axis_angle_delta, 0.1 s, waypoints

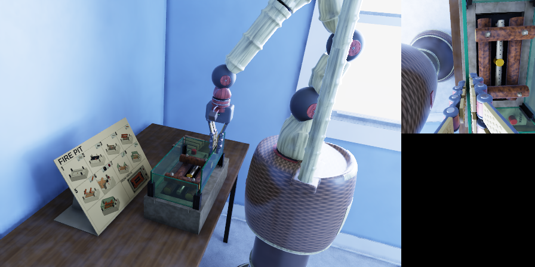R 309 144 263, 1 -3 -100, 99 15 1, 4. Base. Camera -61 1087 793, 38 -82 -43, -89 -45 8

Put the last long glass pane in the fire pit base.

position: 0.0 0.0 -0.6; rotation: 0.97 0.22 -0.12 0.2; gripper: 0.0
base: 0.1 0.0 0.0
